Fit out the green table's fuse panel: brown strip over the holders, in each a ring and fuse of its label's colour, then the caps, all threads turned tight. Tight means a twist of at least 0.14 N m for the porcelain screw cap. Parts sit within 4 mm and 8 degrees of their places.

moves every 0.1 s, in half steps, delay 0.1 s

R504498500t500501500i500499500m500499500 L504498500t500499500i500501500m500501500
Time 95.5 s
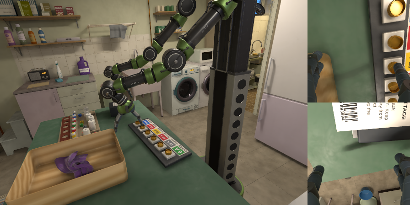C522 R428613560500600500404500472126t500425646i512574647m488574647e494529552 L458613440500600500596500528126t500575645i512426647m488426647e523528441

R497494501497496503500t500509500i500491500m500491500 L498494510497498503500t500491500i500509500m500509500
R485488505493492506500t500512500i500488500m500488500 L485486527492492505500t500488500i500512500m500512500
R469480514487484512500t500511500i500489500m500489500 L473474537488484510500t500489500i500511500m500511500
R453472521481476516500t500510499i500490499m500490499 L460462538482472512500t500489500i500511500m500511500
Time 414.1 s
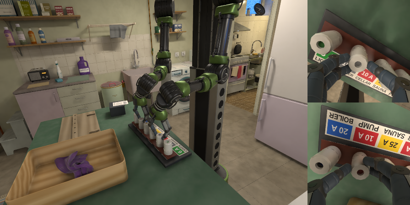C522 R476611458500600500577500436025t500479644i512516645m488526647e515549528 L500611412501600500418501557027t500523644i512476646m488480645e580552458

Lt500487496i500514496m500506498
Rt500505499i500500499m500490498 Lt500494498i500507498m500503499
Rt500501500i500501500m500499500 L497496497t500500499i500501500m500501500
R493494490497478500500t500498500i500502500m500501500 L497496497500476500500t500502500i500498500m500498500
R494492489497434500500t500497500i500503500m500503500 L498494496500432500500t500503500i500497500m500497500
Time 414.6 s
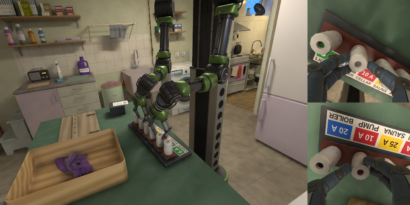C522 R476611458500600501576500435026t500478644i512516645m488526647e515549528 L500610412501600500418501558028t500523644i512476646m488480646e580552458

R495490490497392500500t500497500i500504500m500503500 L497486497499416501500m500497500
R497490492497368500500m500502500 L499472501499436501500
R498482496499384501500t500499500m500499500 L495464512499466501500
R499470501499426501500m500499500 L489466523499478501500t500499500
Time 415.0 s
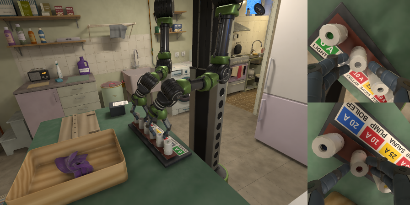C522 R475610456501600500598499479034t500474644i512522645m488529647e517551535 L500609411501600500403501524034t500526644i512473647m488476646e584553461

R496464510499462501500 L483476536500474500500t500501501m500497500
R492470520499478501500i500503500 L479484543500466500500t500502501
R488480524500474500500t500499501i500505501 L476492546500460500500m500497501
R487488529500466500500t500498501 L475494548500456500500
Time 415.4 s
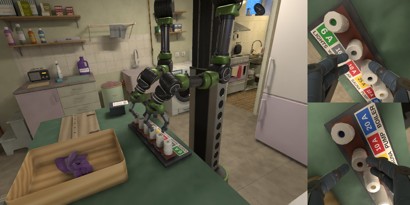C522 R474605457500600500599500514033t500474644i512521645m488528647e519552542 L497604416501600500400501509036t500527645i512473647m488475646e586553463

R485490527500460500500t500498501i500504501 L475500548499458501500m500498500
R485494530499456501500 L476504546499464501500m500499500
R484496532499456501500 L483516536499476501500
R484498532499456501500t500499500 L491528522500486500500
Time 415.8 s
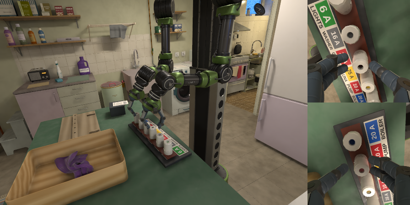C522 R471603461500600500594500535038t500472645i512526646m488528647e520553548 L493604424500600500401500485038t500528645i512473647m488473646e587553465

R484498529500456500500 L497528509
R485500527500454500500 L500520503t500501500
R485502527500458500500
R487508529500466500500
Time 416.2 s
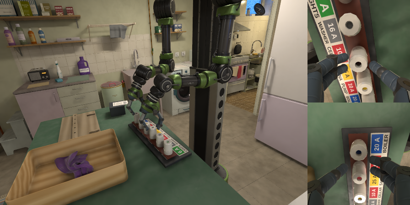C522 R469603466500600500581500558039t500472645i512527646m488528647e523553553 L491608426501600500402501479038t500528645i512473647m488472647e587553465

R488516524499476501500
R494528519
R499530510 L501498501
hold
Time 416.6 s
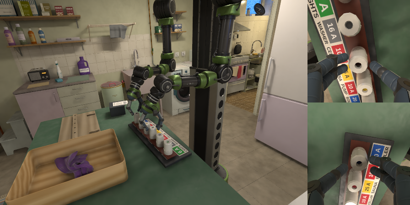C522 R466606470500600500570500571039t500472645i512527646m488528647e524553556 L491609426501600500402500479039t500529645i512473647m488472647e588553465

hold
R500500500500500500500
hold
R501498501
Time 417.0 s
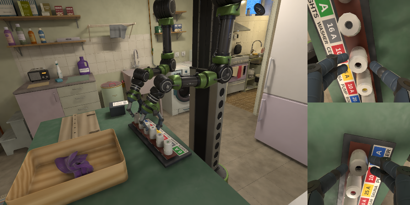C522 R466608471500600500570500571039t500472645i512527646m488528647e525553557 L491608426501600500402501479039t500529645i512473647m488472647e587553465

Rt500504500i500497500m500495499 Lt500497500i500504500m500504500
R503500500t500505500i500496500m500494499 L501500501t500496500i500505500m500505500
R501500499501506499500m500494500 L500502500500508500500t500496500m500505500
R501502499501540499500t500499500i500496500m500495500 L501502501500544500500t500496500i500504500m500504500
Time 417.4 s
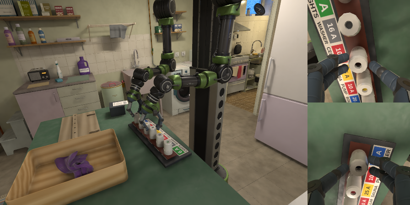C522 R466608471500600500570500571034t500474645i512525646m488525646e525553557 L491608426501600500402500479035t500527645i512475647m488475647e587553465

R501502501501580499500t500503499i500499500m500499500 L501500501500584500500t500499500i500501500m500501500
R503502503500614500500t500509497i500495499m500494498 L503500500501616501500t500496499i500504499m500504499
R501500501501632501500t500516495i500491498m500491497 L500500500501632501500t500491497i500507498m500506498
R500498500501640501500t500517494i500490497m500490496 L500500500501640501500t500488496i500509497m500508497
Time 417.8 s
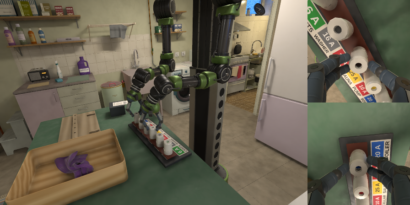C522 R466609471501600500591499542031t500474645i512522646m488522646e523553554 L492609426501600500401501516031t500525645i512477647m488478647e585553464

R500498500501642501500t500517495m500489497 L500498500501642501500t500487496i500509497m500508497
R501498501501642501500t500516495i500490497 L501498501503642500500t500487496i500510497m500510497
R501496501501640501500t500513496i500491497m500490497 L500498503503640500500t500488496i500509497m500509497
R501496501501606501500t500505499i500496499m500496499 L500496503503606500500t500495499i500504499m500504499
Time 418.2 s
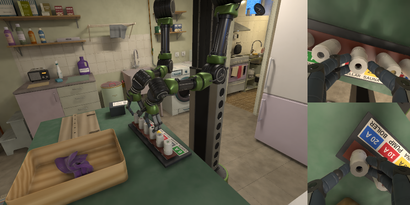C522 R466609471501600500593499463028t500477645i512521646m488522646e518552543 L492609426500600499444501583028t500524644i512478646m488479646e575551457

R500494500503558500500t500499500i500501500m500501500 L499494501503558500500t500501500i500499500m500499500
R500494500501486501500t500498500i500502500m500502500 L499494501500486500500t500502500i500498500m500498500
R500494500500424500500t500497500i500503500m500503500 L500492500499424499500t500503500i500497500m500497500
R501494501499380499500 L501494501499382499500
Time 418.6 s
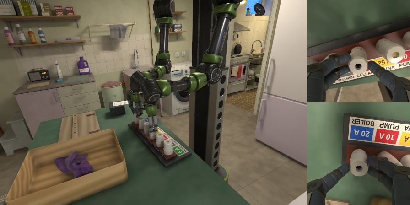C522 R466609471501600500569500428031t500475645i512523646m488523646e515551536 L491609426500600501483499599031t500525645i512477646m488477646e569550453

R503496503499364499500 L503496503499364499500
R503498503499358501500 L503498503499358501500i500498500m500499500
R501498501499358501500i500502500m500502500 L501498501499358501500t500501500m500498500
R500500500496362502500 L500500500499362501500
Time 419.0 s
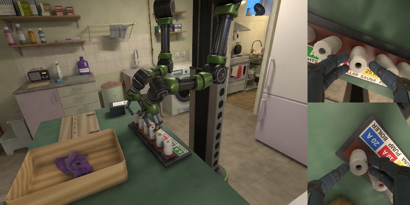C522 R466608471502600501600498492035t500473645i512525646m488525646e520553547 L492608426502600500422501562035t500527645i512474646m488475646e579552460

R497500500496368502500i500500501m500500501 L497500500499366501500t500501501m500500501
R497502500496396502500t500499500i500496500m500496500 L497502500497396503500t500497501i500504501m500504501
R497500500497438503500 L497502503497438503500i500504500
R501502501499500501500i500499500m500498500 L500502503499500501500t500495500i500505500m500505500
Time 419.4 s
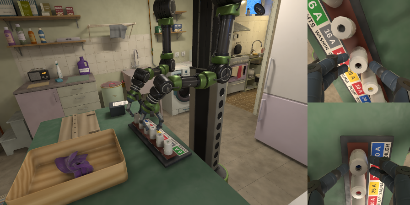C522 R466608470501600501577499563036t500472645i512525647m488526647e524553555 L491609426501600501400502490037t500528645i512474646m488474647e586553464

R503502503500560500500t500505499i500498499m500497499 L503502503500560500500t500499499i500501499m500502499
R503502503500604500500t500511497i500493498m500493498 L504500501500604500500t500494498i500505499m500506498
R501500501500628500500t500516496i500489497m500489497 L503500500501628501500t500488496i500509497m500509497
R500498500501638501500t500515495i500490497m500490497 L500500500501638501500t500484495i500511497m500510497
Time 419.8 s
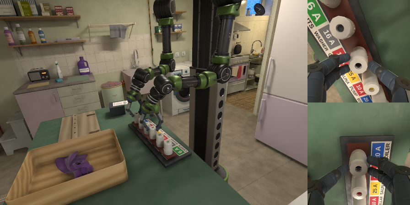C522 R466609471501600500588499548031t500474645i512522646m488522646e523553554 L492609426502600500400502509031t500525645i512477646m488478646e585553464

R501498501501640501500t500515495i500490497m500490497 L501498501501642501500
R501498501501642501500t500515496m500489497 L501498501501642501500t500484495i500511497m500511497
R501498501501642501500t500514496 L501498501503642500500t500485495
R500496503503622503500t500508498i500494499m500494499 L500498503503622500500t500492498i500506499m500506499
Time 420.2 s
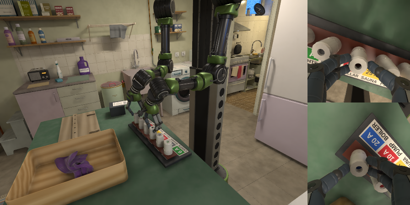C522 R466609471501600499596498470028t500476644i512521646m488521646e518553544 L492609426501600499437501578028t500523645i512478646m488478646e577552458

R499496501504578501500t500501500i500499500m500499500 L499496501504578498500t500499500i500501500m500501500
R499494501501516501500t500498500i500501500m500501500 L499494501503516500500t500502500i500499500m500499500
R501494501500446500500t500497500i500502500m500502500 L500494500501448499500t500503500i500497500m500498500
R501494501499396499500 L500494500499396499500t500503500i500497500m500497500
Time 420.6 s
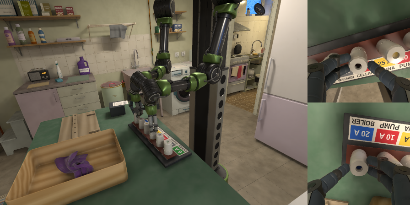C522 R466609471500600500568500426031t500475645i512523646m488523646e515551536 L492609426500600500484500599030t500525645i512477646m488477646e569550453

R503496503499368499500 L503496503499368499500
R501498501499360501500t500501500i500502500m500503500 L503496503499360501500
R501498501499358501500t500501500 L503498503499360501500i500499500m500498500
R500498500497360503500t500499500i500503500m500503500 L501498501499360501500t500501500i500498500m500498500
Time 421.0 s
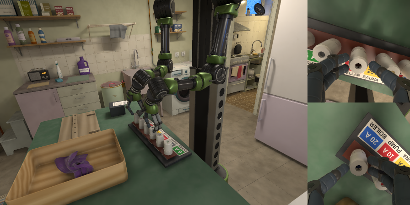C522 R466608471502600501599498484034t500473645i512524646m488524646e519553546 L492609426502600500427501568036t500527645i512474646m488475647e578552459

R500500500496364502500 L499500501499364501500
R497500500496380502500t500498501i500496500m500496500 L497500503499380504500t500496500i500504500m500505500
R497502500496422502500i500496500 L497502503499422504500m500505500
R499500501499474501500 L499502501500474503500m500505500
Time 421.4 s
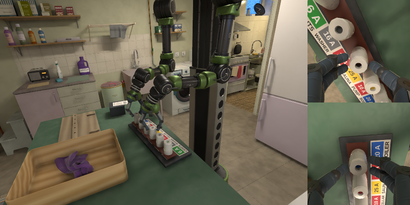C522 R467609471501600501581498559037t500472645i512526646m488527646e524553555 L492609426502600500400502496037t500528645i512473646m488474647e586553464

R502502504500538500500t500501500i500501500m500501500 L501502501500538500500t500499500i500501500m500501500
R503502503500586500500t500506498i500497499m500497499 L504502501500586500500t500494498i500505498m500505498
R501502501501620501500t500513497i500492498m500492498 L503502500500620500500t500488496i500509497m500509497
R501500499501634501500t500517495i500488497m500488497 L501500501501634501500t500484495i500511497m500511497
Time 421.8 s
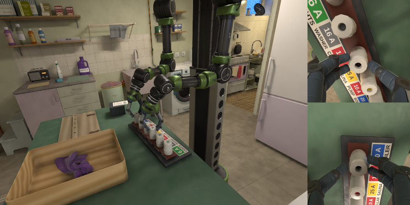C522 R466609471502600500584499554034t500472645i512524646m488524646e523553555 L492609426501600500400501502031t500525645i512476646m488477646e586553464

R500498500501640501500 L501498501501642501500t500485495m500510497
R500496500501642501500t500514495i500490497m500488496 L501498501501644501500t500485495i500511497m500511497
R500496500501642501500i500489497m500488497 L500498500501644501500
R500496500503634503500t500510497i500492498m500491498 L500498500503636500500t500489497i500508498m500508498
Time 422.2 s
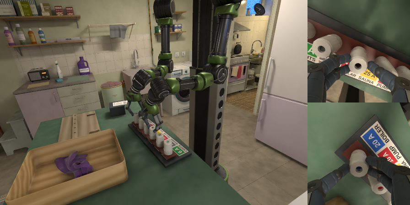C522 R466609471502600500598498478028t500476644i512521646m488522646e519553546 L492609426501600499431501572028t500523644i512478646m488478646e578552459

R499496501503596503500t500503499i500497499m500497499 L499496501503596500500t500496499i500503499m500503499
R499494501501544501500t500499500i500501500m500501500 L499494501503544500500t500501500i500499500m500499500
R500494500500472500500t500498500i500502500m500502500 L499494501501472499500t500502500i500498500m500498500
R500494500499414499500t500497500i500502500m500502500 L500494500500416500500t500503500i500497500m500497500
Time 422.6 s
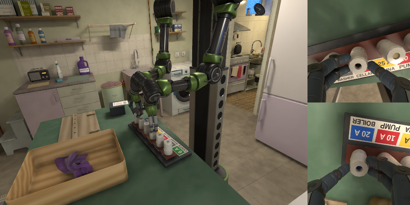C522 R466609471500600500568500427030t500475644i512522646m488523646e515551536 L492609426500600500484500599030t500524645i512477646m488477646e569550454

R501496501499376499500 L501496501500378500500
R503496503500362500500 L503496503500364500500
R503498503499360501500t500501500 L503498503500360500500m500498500
R501498501499360501500t500500501i500502500m500502500 L501498501499360501500i500499500
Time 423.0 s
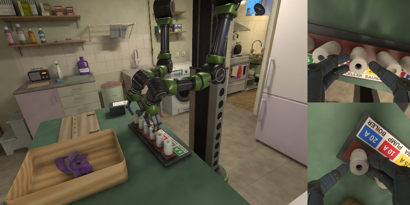C522 R466609471502600501597498476035t500473644i512524646m488525646e519553545 L491609426501600500433501574035t500527645i512474646m488475646e577552458

R500500500496362502500i500503500 L501500501499362501500t500501500m500498500
R497500500496370502500t500498501i500499501m500498501 L499500501497370503500t500499501i500501501m500502501
R497500500496404502500t500501500i500499500m500498500 L496500502497404503500t500496501i500503501m500504501
R497500500t500506498i500495499m500495499 L497502503i500504500m500504500
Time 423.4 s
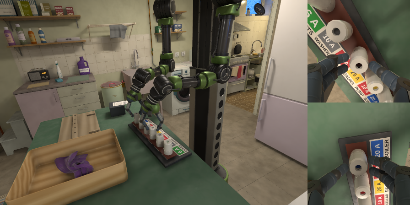C522 R467609471502600501584498554037t500472645i512526646m488526647e523553554 L492609426502600500400502503037t500528645i512474646m488473646e586553464

R501502501499512501500t500513496i500490497m500491497 L500502503500512503500t500495500i500505500m500505500
R503502503500568500500t500516495i500488497m500488496 L503502503500568500500t500496499i500503499m500504499
R503500503500610500500t500511497i500491498m500490497 L504500501500610500500t500491497i500507498m500508498
R501500501500632500500t500510498i500494499m500492499 L503500500501630501500t500485494i500511496m500511496
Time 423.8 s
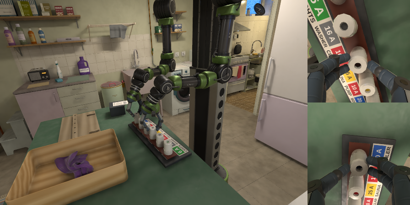C522 R466609471501600500580499560028t500476644i512521645m488522646e524553555 L491609426501600500400501495030t500524646i512477647m488477647e587553464

R501500501501640501500t500511497i500493498m500492498 L501500501501640501500i500510497
R501500501501642501500t500513496i500491497m500490497 L501500501503642500500t500484495i500511498m500511497
R501500501503644503500t500514496i500490497 L501498501503644500500t500484495i500511498m500512497
R501500501504644501500m500489497 L501498501503642500500i500512497
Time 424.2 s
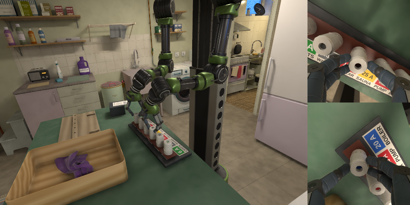C522 R466609471501600499599498487028t500476644i512521646m488522646e520553547 L492609426501600499425501566028t500523645i512478646m488478646e579552459

R500500503504614501500 L500498503503614500500
R500500503503568500500 L500498503503570500500
hold
hold
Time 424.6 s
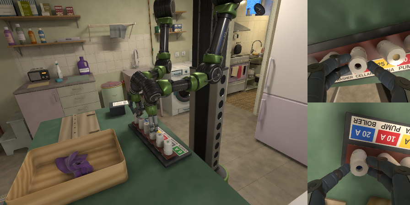C522 R466609471500600500569500427027t500477644i512521646m488522646e515551536 L492609427500600499484501599028t500523645i512478646m488478646e569550454

R501500501500502500500 L499498501501502499500t500486495i500511497m500511497
hold
Rt500512497m500490497
Rt500507498i500495499m500494498 Lt500490497i500507498m500508498
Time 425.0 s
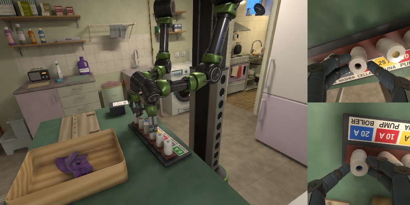C522 R466609471500600500566500425027t500477644i512521646m488522646e514551536 L492609427500600500488500599028t500523645i512478646m488478647e568549453

R500498503t500502500i500498500m500498500 Lt500497499i500502499m500502499
R500496503500492500500t500499500i500501500m500501500 L501496501500492500500t500501500i500499500m500499500
R501496501500460500500t500498500i500502500m500502500 L500494500500460500500t500502500i500498500m500498500
R500496500499424499500t500497500i500503500m500503500 L500494500500424500500t500503500i500497500m500497500
R501496501499400499500 L501496501500398500500t500503500i500496500m500497500
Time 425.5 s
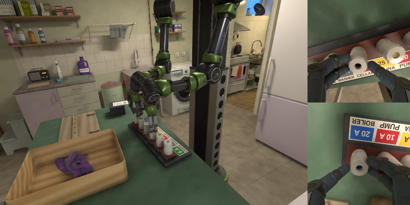C522 R466609471500600500570500429031t500475645i512523646m488524647e515551537 L492609426501600500482500598031t500525645i512476646m488476647e569550453

R503496503500390500500 L503498503499390501500i500497500
R503498503499388501500t500501500 L503498503499388501500m500498500
R501498501499386501500t500499500i500502500m500502500 L501498501499388501500t500501500
R499500501499388501500 L501498501499386501500
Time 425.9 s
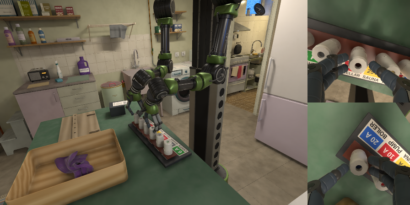C522 R466608471501600501598499482035t500473645i512525646m488526646e519553546 L491609426501600500429501570037t500528645i512473646m488473647e578552459

R500500500499388501500 L500500503499386501500
R499500501497388500500 L500500503499388501500
R500500500496396502500t500504501i500496500m500495500 L499500501500396503500t500495500i500505500m500505500
R499500501496428502500 L499500501500428503500
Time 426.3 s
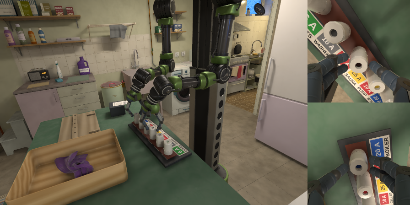C522 R466609470501600501589498546038t500472645i512527646m488527647e523553554 L492609426502600500401502511038t500528645i512473646m488473647e585553464

R499502501499472501500i500496500 L499502501499472501500m500505500
R500502503500532500500t500501500i500501500m500499500 L503502503500534500500t500499500i500500499m500501500
R503502503501582499500t500506498i500496499m500496499 L503502503500584500500t500494498i500504499m500505498
R503502503501618501500t500513495i500492497m500491497 L504502501500618500500t500488496i500509498m500509497
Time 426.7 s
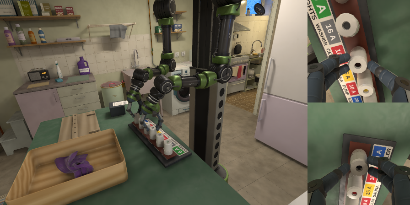C522 R466609471501600500575499567031t500475646i512523646m488524647e524553556 L491609426501600500401501486031t500525646i512476646m488477647e587553465

R501500501501634501500t500516494i500489497m500489496 L501500501501634501500t500484494i500511497m500511496
R501500501501640501500 L501500501501640501500m500510497
R503498503501642501500t500516495i500490498m500489497 L501498501501642501500t500484495i500511497m500511497
R503498503503642503500t500515495i500490497 L501498501503642500500t500485495
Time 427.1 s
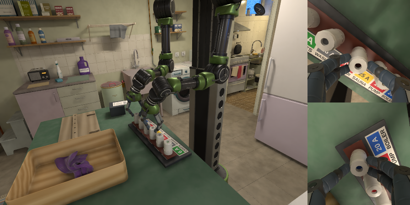C522 R466609471502600500600498501028t500477645i512522646m488522646e520553549 L492610426501600499416501555028t500523644i512478646m488478646e581552461

R501498501504638501500t500512496i500492498m500491498 L501498501503638500500t500488497i500509498m500509498
R501496501503602500500t500505499i500497499m500497499 L500496503503602500500t500495499i500503499m500503499
R501496501503552500500t500499500i500501500m500501500 L500496503503552500500t500501500i500499500m500499500
R501494501500478500500t500498500i500502500m500502500 L500494500503480500500t500502500i500498500m500498500
